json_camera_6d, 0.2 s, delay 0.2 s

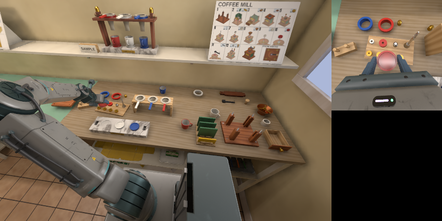R -420 -54 824, 2 15 99, 100 1 -3, 58. Base. Head -83 46. Camera 1533, 0 -70 -72
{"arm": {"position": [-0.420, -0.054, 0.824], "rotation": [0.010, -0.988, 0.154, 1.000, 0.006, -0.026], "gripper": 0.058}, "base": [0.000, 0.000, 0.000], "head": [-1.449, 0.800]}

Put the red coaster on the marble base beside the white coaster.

{"arm": {"position": [-0.421, -0.054, 0.824], "rotation": [0.010, -0.988, 0.154, 1.000, 0.006, -0.026], "gripper": 0.048}, "base": [-0.079, 0.000, 0.000], "head": [-1.448, 0.800]}
